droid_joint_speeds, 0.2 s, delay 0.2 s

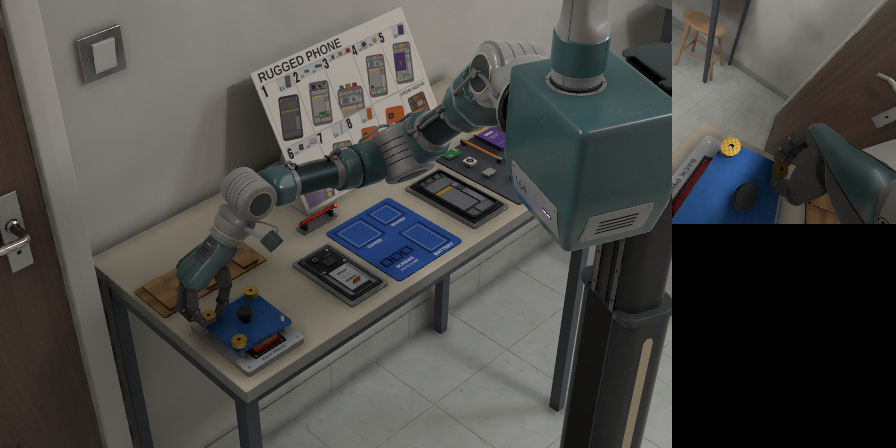R joints 14 41 -16 99 41 -63 3, 547 -258 55, 0 0 -100, 97 26 0, 19, tips 17 30 124, 25 62 126, 6 66 125, -10 42 56, -22 41 51. Torso joints 759. Base. Camera 743 1048 1205, -25 -76 -60, -94 33 -2

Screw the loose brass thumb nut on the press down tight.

[0.56, 0.01, -0.20, -0.73, 1.41, -0.57, -2.37, 0.70, -0.001, -0.020, 0.000, 0.002, 0.031, -0.002, 0.001, 0.024, 0.000, 0.000, -0.006, 0.007, -0.002, -0.005, 0.005, 0.001, 0.000, 0.000, 0.00]
